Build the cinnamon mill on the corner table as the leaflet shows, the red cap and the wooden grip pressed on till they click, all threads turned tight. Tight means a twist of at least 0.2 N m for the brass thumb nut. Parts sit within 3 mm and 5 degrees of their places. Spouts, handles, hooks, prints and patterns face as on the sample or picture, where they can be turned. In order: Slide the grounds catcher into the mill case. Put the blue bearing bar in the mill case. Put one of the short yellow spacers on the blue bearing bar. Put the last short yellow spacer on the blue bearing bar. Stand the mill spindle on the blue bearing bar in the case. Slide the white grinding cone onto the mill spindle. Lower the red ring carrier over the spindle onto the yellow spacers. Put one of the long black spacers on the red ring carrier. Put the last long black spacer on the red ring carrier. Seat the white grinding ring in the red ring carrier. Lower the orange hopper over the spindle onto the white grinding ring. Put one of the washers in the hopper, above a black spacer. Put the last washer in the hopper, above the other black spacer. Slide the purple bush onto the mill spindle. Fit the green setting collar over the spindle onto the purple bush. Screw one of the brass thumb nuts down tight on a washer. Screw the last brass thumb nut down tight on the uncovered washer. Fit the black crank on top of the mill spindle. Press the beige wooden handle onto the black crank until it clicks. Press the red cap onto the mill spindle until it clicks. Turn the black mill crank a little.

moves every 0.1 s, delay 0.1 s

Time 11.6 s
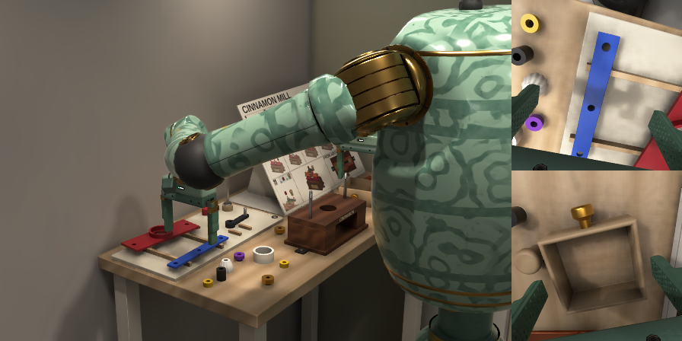C519 R570662702500600500410500544104e628589664 L464657606500600500419500558110e475592535

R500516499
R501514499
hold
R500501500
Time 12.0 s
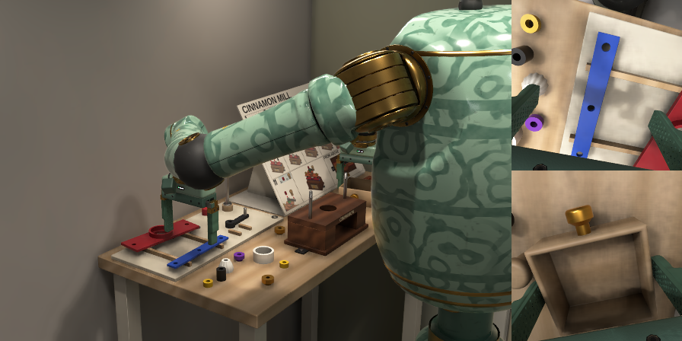C519 R570668702500600500410500544104e626592662 L464657606500600500419500558110e475592535

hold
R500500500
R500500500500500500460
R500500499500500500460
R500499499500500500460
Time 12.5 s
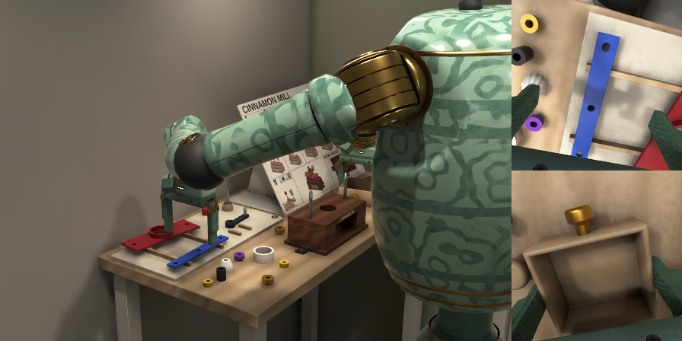C519 R570669702500600500410500544096e626592662 L464657606500600500419500558110e475592535

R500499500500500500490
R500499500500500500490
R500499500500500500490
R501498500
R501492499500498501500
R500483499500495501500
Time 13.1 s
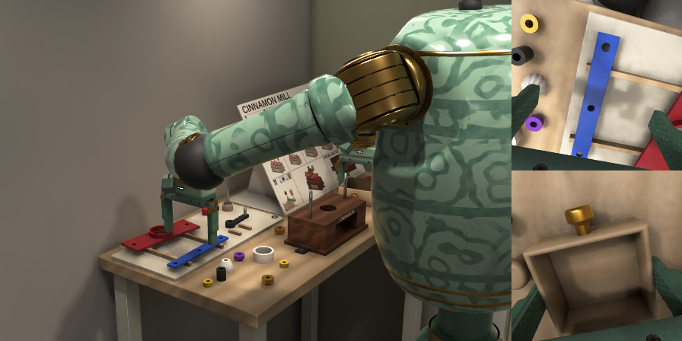C519 R570668702500600500410500544096e626592662 L464658606500600500419500558110e475592535

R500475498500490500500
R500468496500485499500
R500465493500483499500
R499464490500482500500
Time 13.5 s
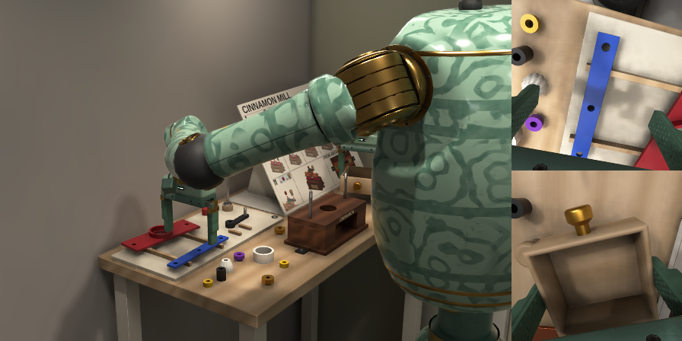C519 R569658701500600500405500530096e630588664 L464658606500600500419500558110e475592535

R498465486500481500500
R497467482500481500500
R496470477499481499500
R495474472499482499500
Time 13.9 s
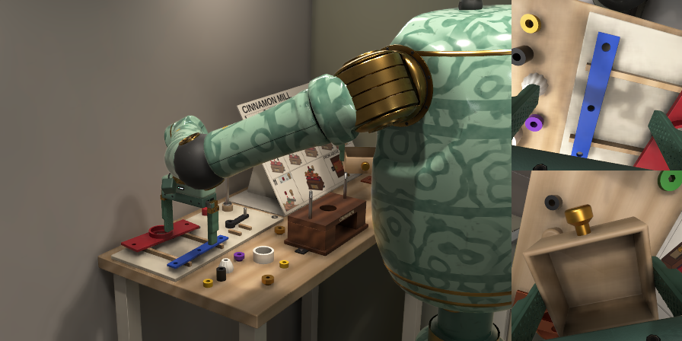C519 R568643695499600501400499502096e634582666 L464658606500600500419500558110e475592535

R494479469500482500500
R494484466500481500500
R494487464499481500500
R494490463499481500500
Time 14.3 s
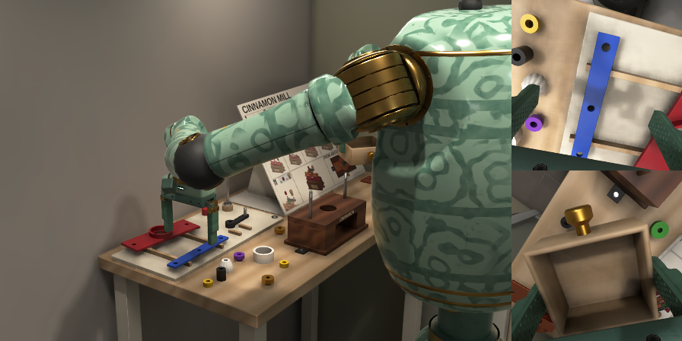C519 R565633682500600501404500473096e636579667 L464658606500600500419500558110e475592535

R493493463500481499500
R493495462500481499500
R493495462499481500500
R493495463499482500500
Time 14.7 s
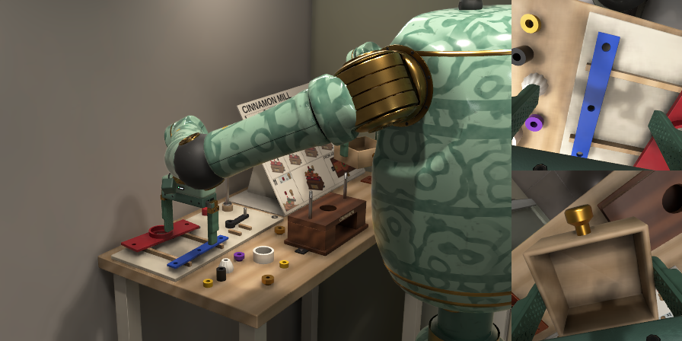C519 R562630666500600501416500446096e634579667 L464658606500600500419500558110e475592535

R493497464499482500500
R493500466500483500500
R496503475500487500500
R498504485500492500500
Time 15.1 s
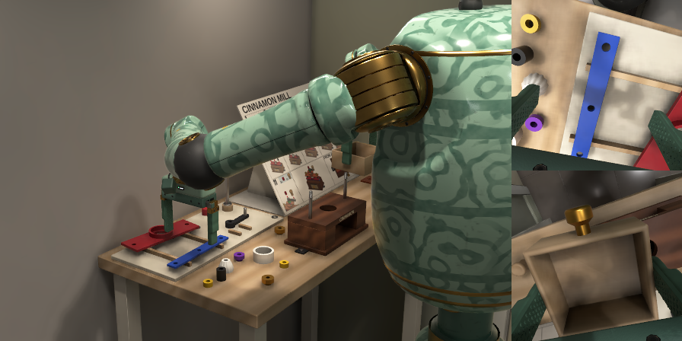C519 R559629650500600500434500425096e629580667 L464658606500600500419500558110e475592535

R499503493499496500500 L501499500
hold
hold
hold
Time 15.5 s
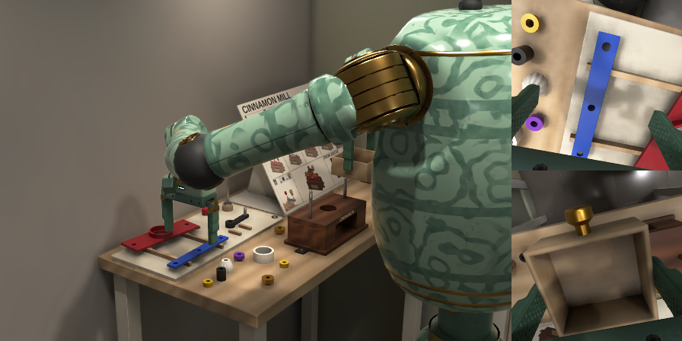C519 R558631646500600499440499420096e627581667 L464657606500600500419500558110e475592535

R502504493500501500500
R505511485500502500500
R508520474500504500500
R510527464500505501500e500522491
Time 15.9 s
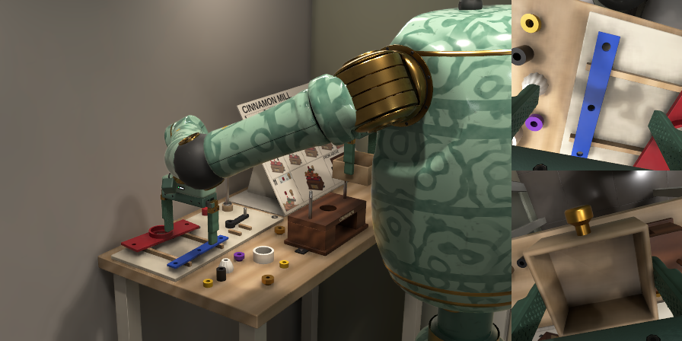C519 R559633643500600500439500421096e627583666 L464657606500600500419500558110e475592535

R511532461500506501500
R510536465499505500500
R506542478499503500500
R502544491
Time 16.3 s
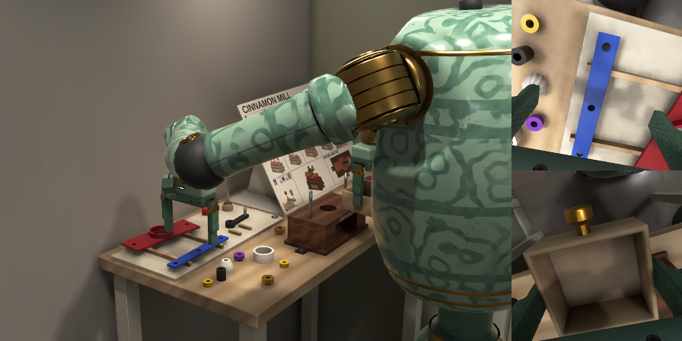C519 R563647627500600500432500426096e627593661 L464657606500600500419500558110e475592535

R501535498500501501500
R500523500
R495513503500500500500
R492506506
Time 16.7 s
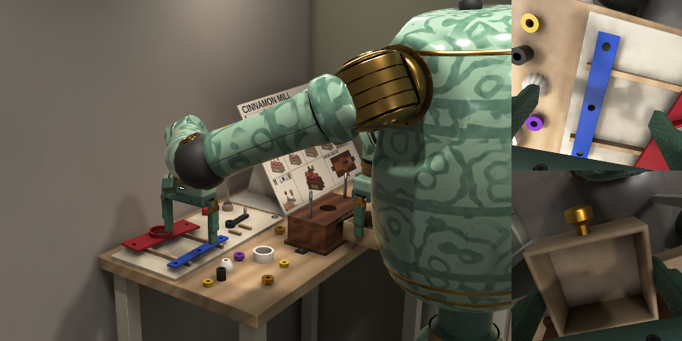C519 R564663625499600499431499428096e629602656 L464657606500600500419500558110e475592535

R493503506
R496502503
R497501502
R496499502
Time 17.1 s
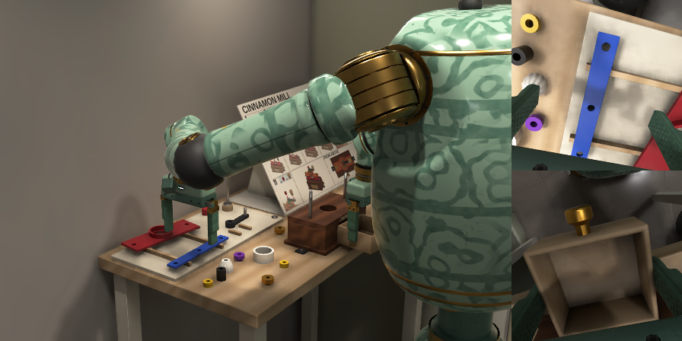C519 R561666627500600499431499428096e627603656 L464657606500600500419500558110e475592535

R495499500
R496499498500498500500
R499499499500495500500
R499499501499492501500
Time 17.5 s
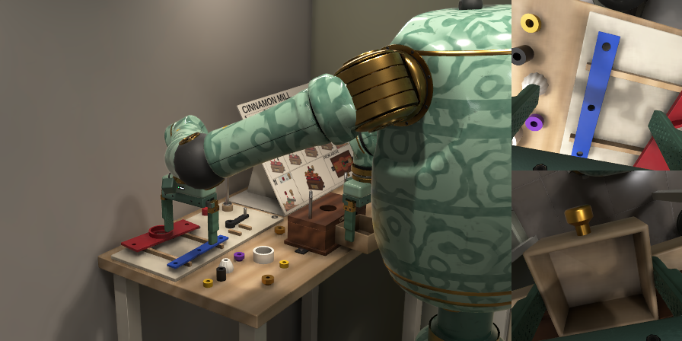C519 R560666628500600500431500427096e625603655 L464657606500600500419500558110e475592535

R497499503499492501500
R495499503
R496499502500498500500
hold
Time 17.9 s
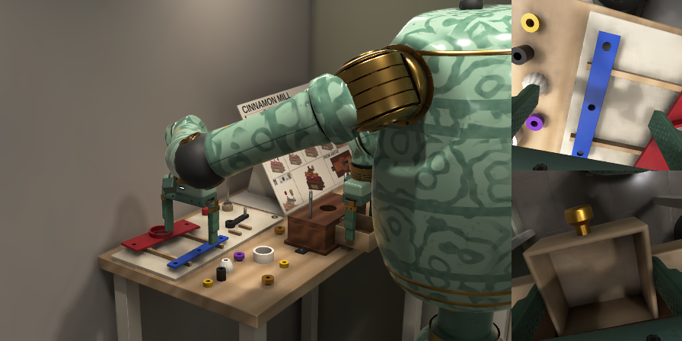C519 R559666630500600500438500421096e625602656 L464657606500600500419500558110e475592535

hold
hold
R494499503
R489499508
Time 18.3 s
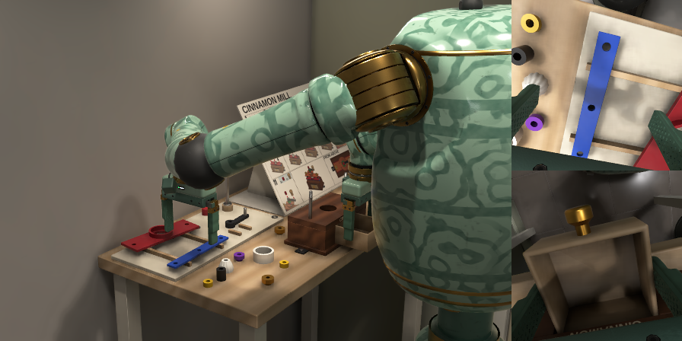C519 R558666630500600500439500421096e624602656 L464657606500600500419500558110e475592535

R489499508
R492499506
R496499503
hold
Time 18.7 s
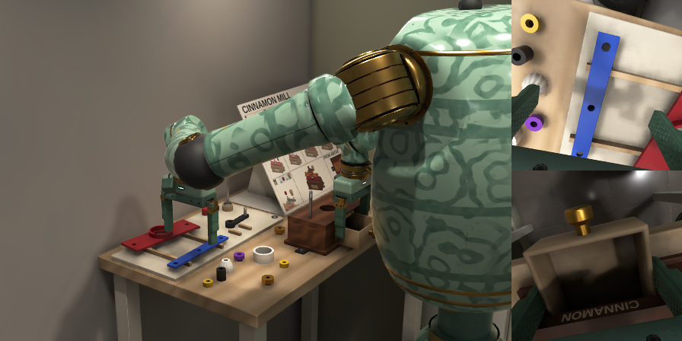C519 R554666633500600500439500421096e622602656 L464657606500600500419500558110e475592535

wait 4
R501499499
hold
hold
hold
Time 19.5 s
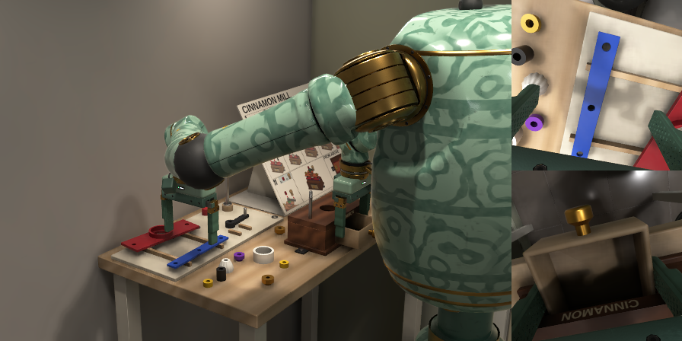C519 R554666633500600500439500421096e622602656 L464657606500600500419500558110e475592535

R500500500500500500513
hold
hold
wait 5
R502499498
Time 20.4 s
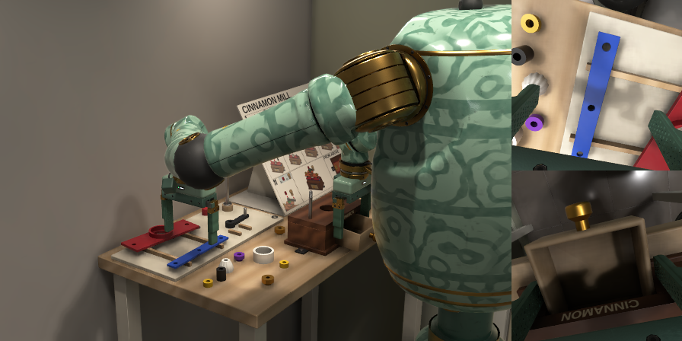C519 R554666633500600500439500421109e622602656 L464657606500600500419500558110e475592535

R505499497
R509500494
R512500491
R516499488
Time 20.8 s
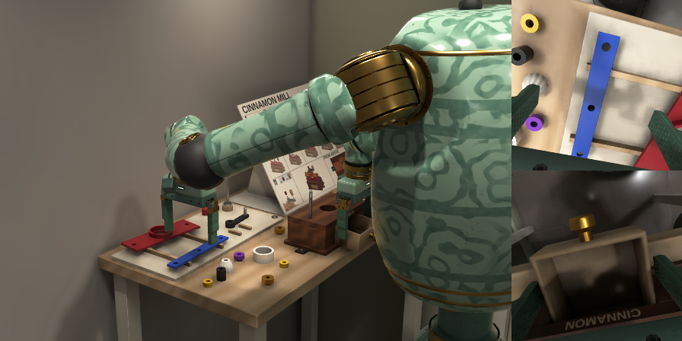C519 R556666631500600500439500421109e623602656 L464657606500600500419500558110e475592535

R520499485
R519500486
R516500489e513504497
R517500494e516502498
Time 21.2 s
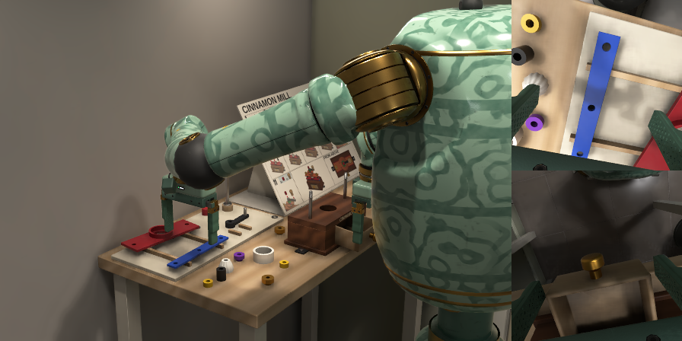C519 R564666626500600500439500421109e628602656 L464657606500600500419500558110e475592535

R523501500
R526502509
R526503516
R520502518
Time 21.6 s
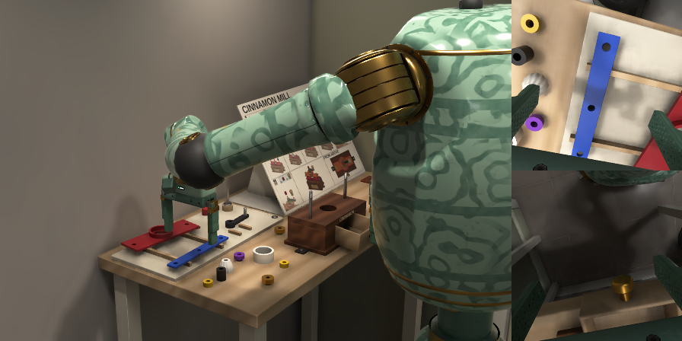C519 R574666627500600500439500421109e638601656 L464657606500600500419500558110e476592535

R512501515
R502500511
R494500509500500500500
R488499510
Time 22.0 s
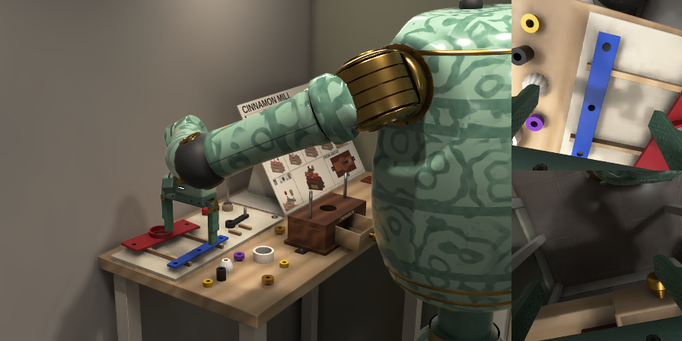C519 R578667634500600499439499421109e645598657 L464657606500600500419500558110e476592535

R482499513
R480500514
R482500513
R486500511
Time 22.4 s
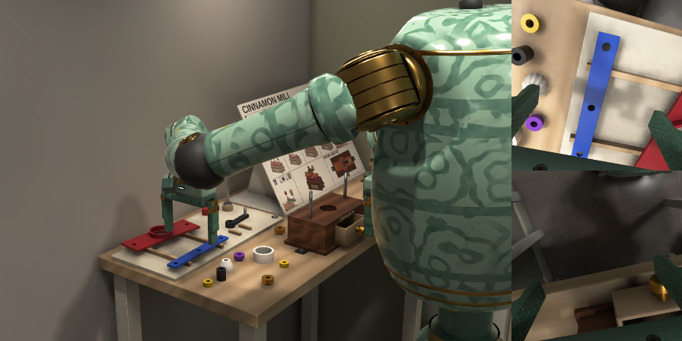C519 R571667639500600499439499421109e640598658 L464657606500600500419500558110e476592535

R489499508
R494499504
hold
hold
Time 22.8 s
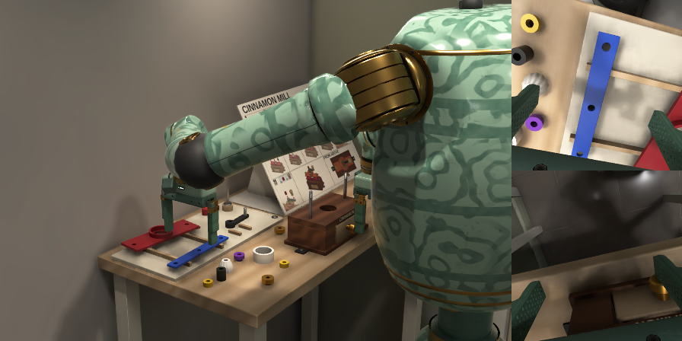C519 R567667642500600499439499421109e636598658 L464657606500600500419500558110e476592535

hold
R505494497500500500497 L501499493500499500460
R510488497500501500500 L501499485500498500460
R517482508500504500500 L502499472500497500460
R522477522500507500500 L504499461500495500461
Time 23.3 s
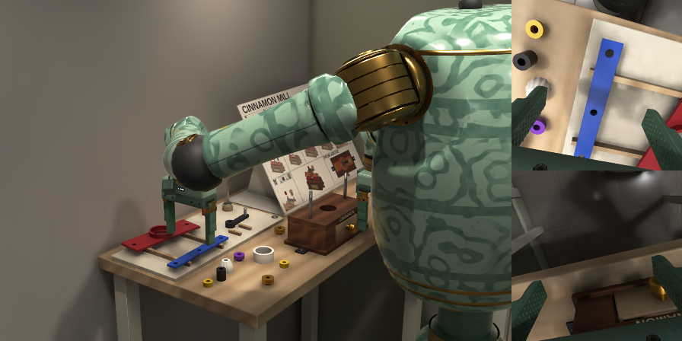C519 R569664642500600499438499421106e638597659 L464657603500600500418500557081e474592532

R521477534500509500500 L505499455500494500500
R517479542500509499500 L505499453499494500500
R513481546500509499500 L504500452499494499500
R510483547500509499500 L504501453500494499500
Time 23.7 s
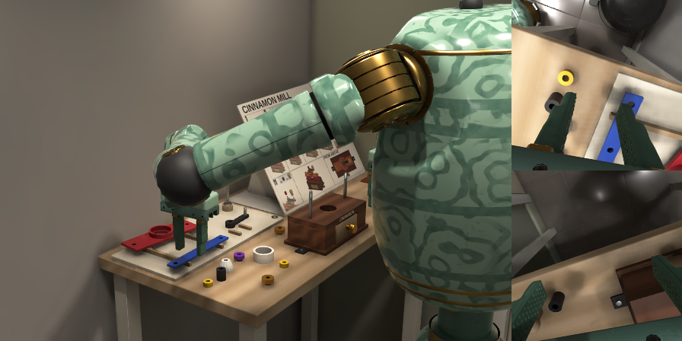C519 R577654655499600500429499430106e648587661 L465657585499600500413499550042e470591513

R506486547501509500500 L504503454500494500500
R501490542501509500500 L504505459499494500500
R496497530500507500500 L503507471499496499500
R492502517500504500500 L501507484500498499500
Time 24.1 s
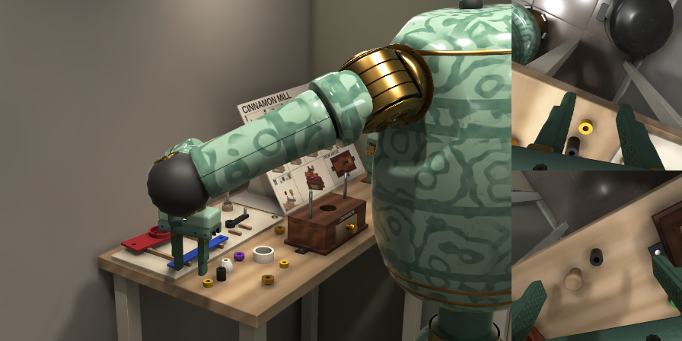C519 R580648676500600500420499440106e650582663 L467658565499600500409499542042e470587494

R493503507 L500504493
R498501502 L501501498500499500500
R501500499501500500500
hold
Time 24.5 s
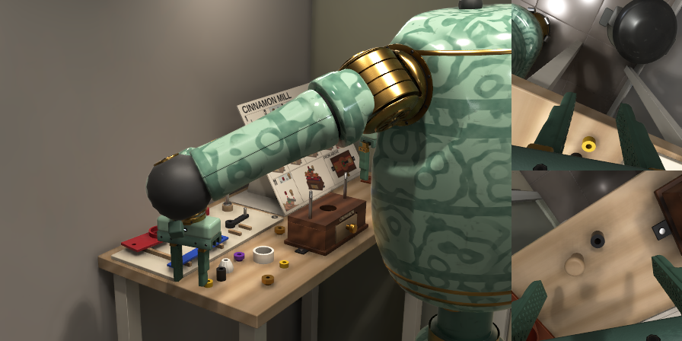C519 R578649681500600500418499443106e647583663 L467660561500600500408500540042e471587490

hold
hold
R500499500 B503499496
B509498488
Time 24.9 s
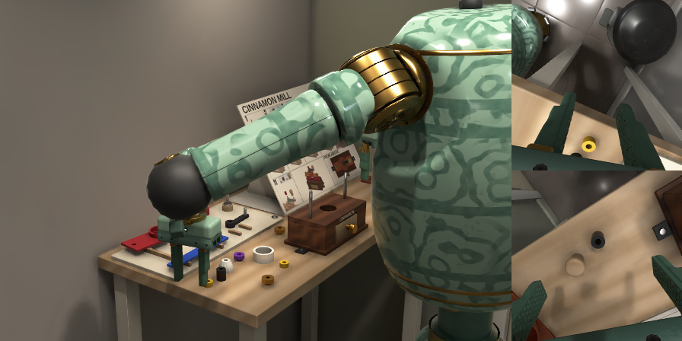C519 R578649680500600500418500443106e647583663 L467660561500600500408500540042e471587490

B514498480
B519497473
B523496468
B525495466
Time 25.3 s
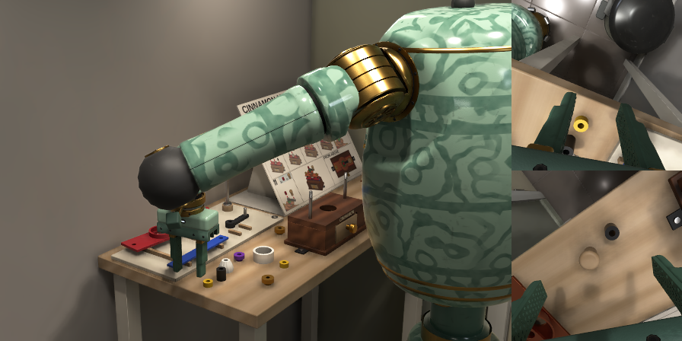C519 R583649686500600500415500448106e651583665 L465660573500600500411500545042e465587502

B524495466
B523495467
B521496471
B517497477
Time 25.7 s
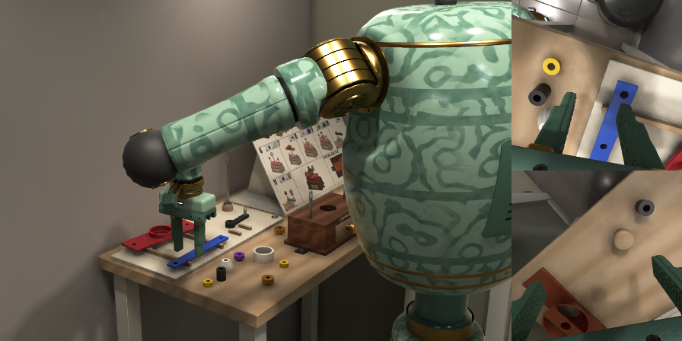C519 R592649696500600500410500457106e658583668 L464660595500600500416500554042e456587525

L500500499 B511498484
B505499492
hold
hold
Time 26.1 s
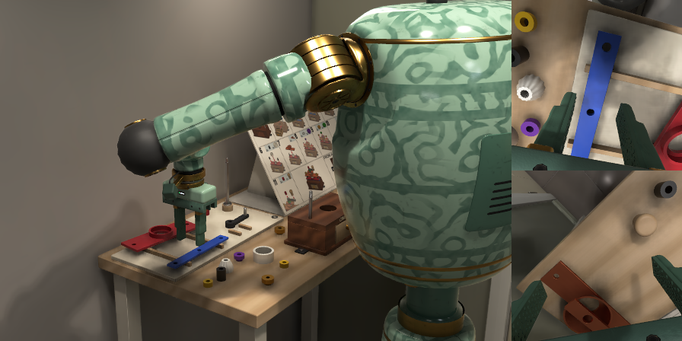C519 R597649700500600500407500462106e662583669 L464661607500600500419500558042e452587537

hold
hold
hold
hold
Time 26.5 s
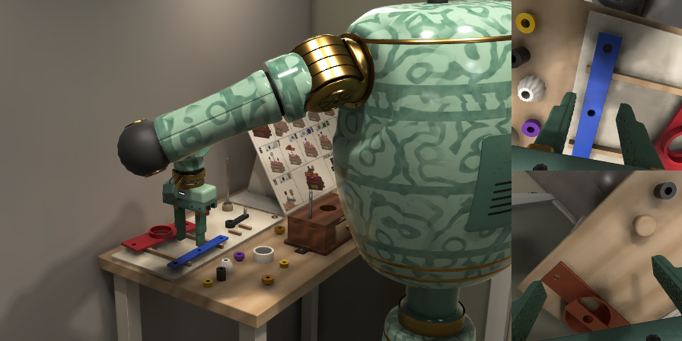C519 R597649700500600500407500462106e662583669 L464661606500600500419500558042e452587537

L500504499
L500510499
L501514500
L501515500
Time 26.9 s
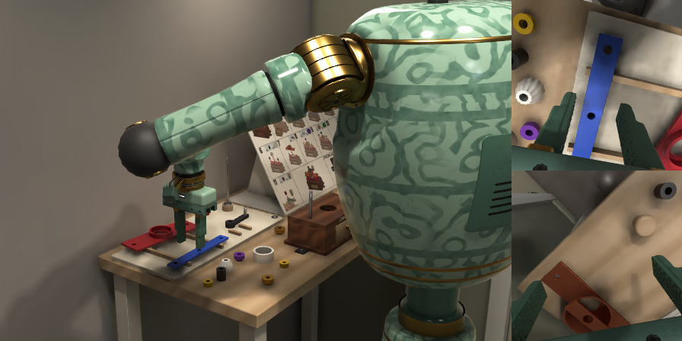C519 R597649700500600500407500462106e662583669 L464663606500600500419500558042e453588537

L500513499
L500510499
hold
hold
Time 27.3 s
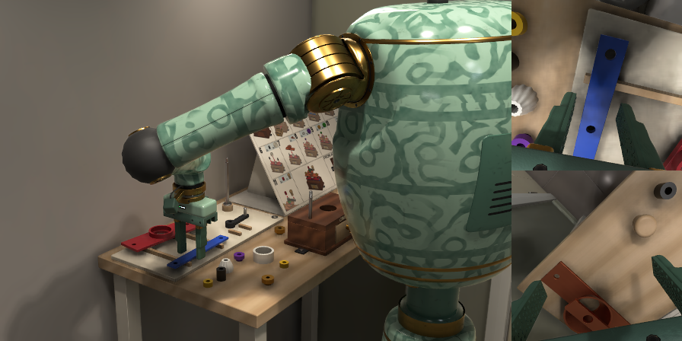C519 R597649700500600500407500462106e662583669 L464669606500600500419500558042e454590538

hold
hold
L500500500500500500460
L500500500500500500460
L501500500500500500473
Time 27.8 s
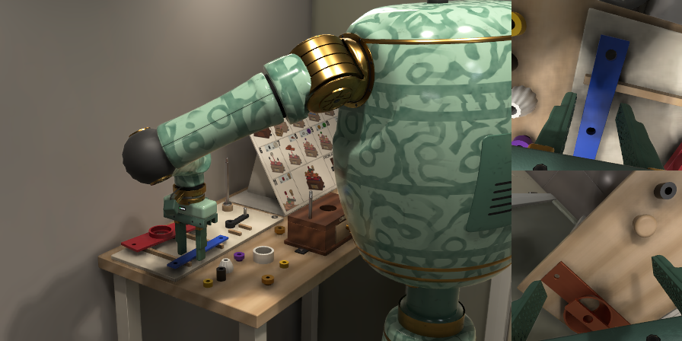C519 R597649700500600500407500462106e662583669 L464669606500600500419500558027e454590538

hold
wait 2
L501498500
L503492501
L507484503
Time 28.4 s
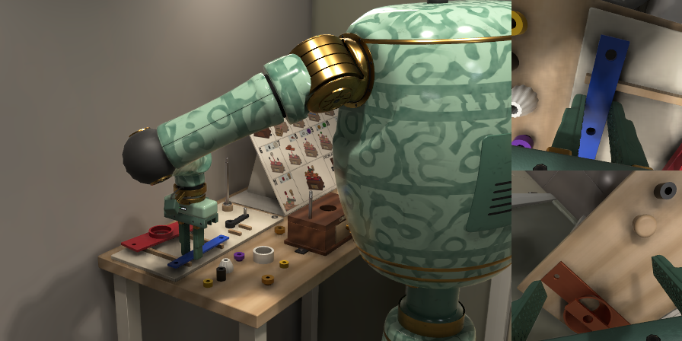C519 R597649700500600500407500462106e662583669 L464668606500600500419500558023e454591538

L520478509
L534474515
L541473518
L544474519500501499500
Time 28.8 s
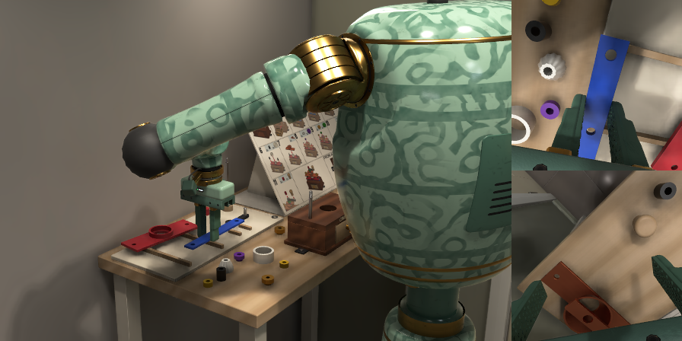C519 R597649700500600500407500462106e662583669 L475658611499600500419500558023e453589542

L545476519
L545477520
L545477520
L545477520
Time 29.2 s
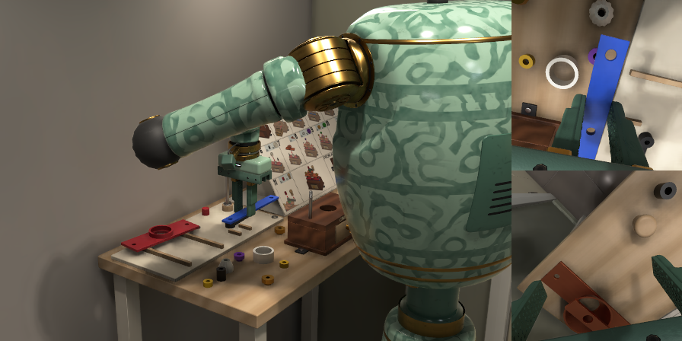C519 R597649700500600500407500462106e662583669 L495648620500600500419500559023e455590556

L545477519
L546477519500501500500
L546479520
L546481520
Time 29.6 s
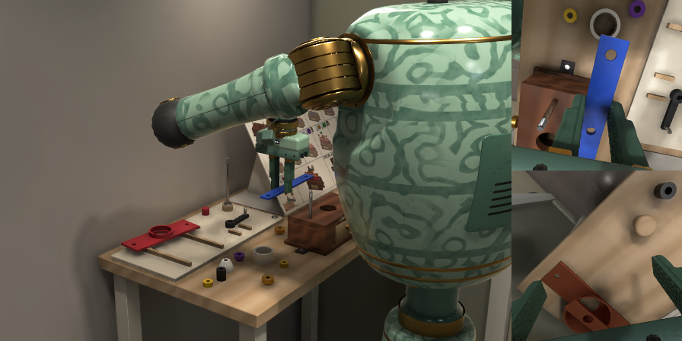C519 R597649700500600500407500462106e662583669 L515638628499600500420500560023e461587576

L546485520501501499500e528495539
L543491519
L530501513
L516509507
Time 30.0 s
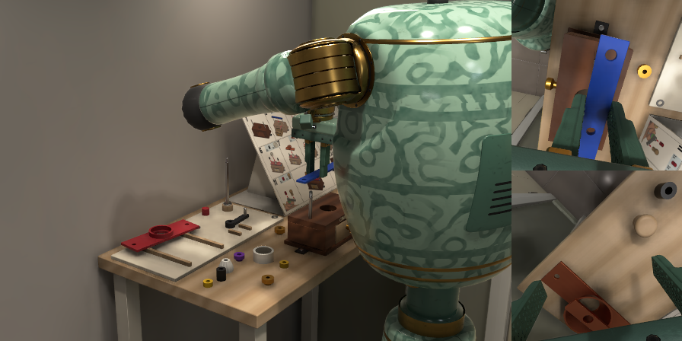C519 R597649700500600500407500462106e662583669 L535633637499600500420500560023e474583594

L505508502
hold
hold
hold
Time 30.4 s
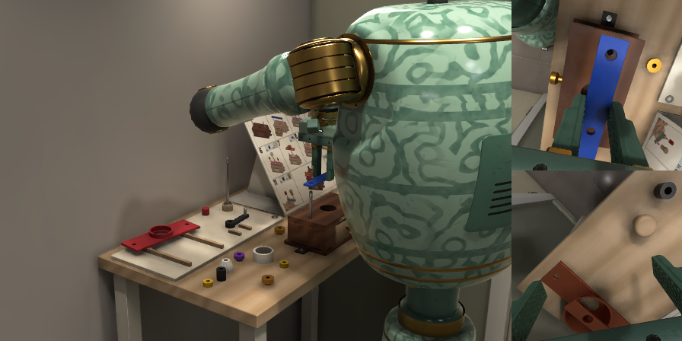C519 R597649700500600500407500462106e662583669 L537636638500600500420500560023e477585596

L500502500499500499500
L499504500498500499500
L500505500499500499500
L500505499
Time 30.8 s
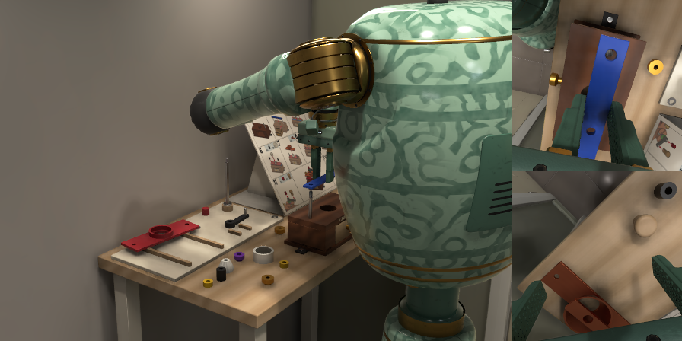C519 R597649700500600500407500462106e662583669 L537638638501600498420502560023e478587596

L500504499
L500505499
L500509500
L500512500
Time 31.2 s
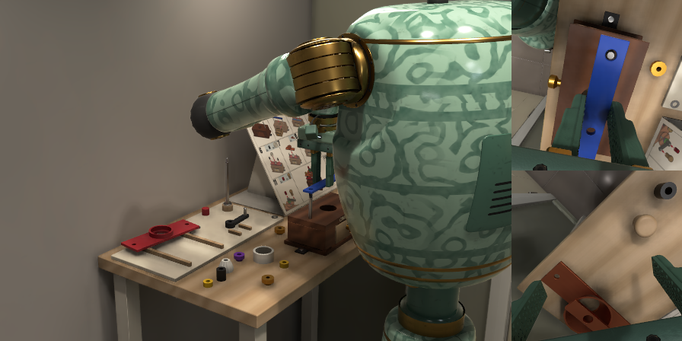C519 R597649700500600500407500462106e662583669 L537640638501600499420502560023e478588595

L500510499
L501506499
hold
L500500500
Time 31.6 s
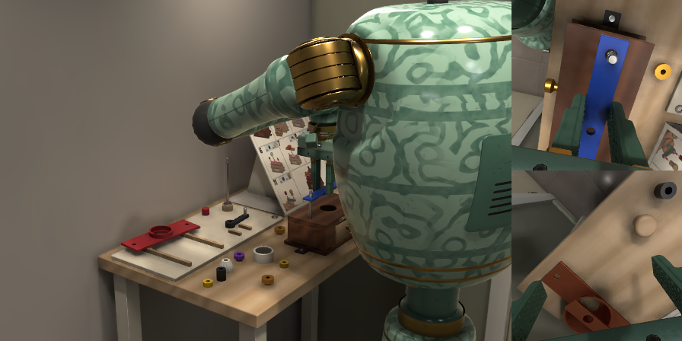C519 R597649700500600500407500462106e662583669 L537644638501600499420502560023e478591594

hold
hold
L500506500
L500515500
L500521499e506517493
